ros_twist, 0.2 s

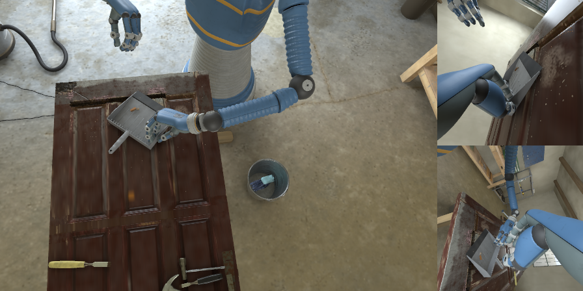R 623 -111 1095, 60 26 -76, -19 97 18, 40, tips 27 42 198, 37 107 200, 8 108 200, -22 109 194. L 803 194 858, 60 -20 -78, 0 97 -25, 1, tips 27 -61 198, 37 -86 200, 7 -90 200, -22 -84 194. Camera 1079 650 2160, -30 -15 -94, -60 80 6

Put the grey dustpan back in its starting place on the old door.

right_twist: {linear: {x: 0.000, y: 0.000, z: 0.000}, angular: {x: 0.00, y: 0.00, z: 0.00}}
right_gripper: {position: 0.040}
right_thumb: {thumb_x: 0.000, thumb_y: 0.000, thumb_z: 0.000}
right_index: {index_x: 0.000, index_y: 0.000, index_z: 0.000}
right_middle: {middle_x: 0.000, middle_y: 0.000, middle_z: 0.000}
right_ring: {ring_x: 0.000, ring_y: 0.000, ring_z: 0.000}
left_twist: {linear: {x: 0.001, y: 0.000, z: 0.062}, angular: {x: -0.33, y: -0.06, z: -0.19}}
left_gripper: {position: 0.000}
left_thumb: {thumb_x: 0.014, thumb_y: -0.120, thumb_z: -0.047}
left_index: {index_x: -0.005, index_y: 0.065, index_z: -0.025}
left_middle: {middle_x: 0.005, middle_y: 0.031, middle_z: -0.015}
left_ring: {ring_x: 0.000, ring_y: 0.000, ring_z: 0.000}
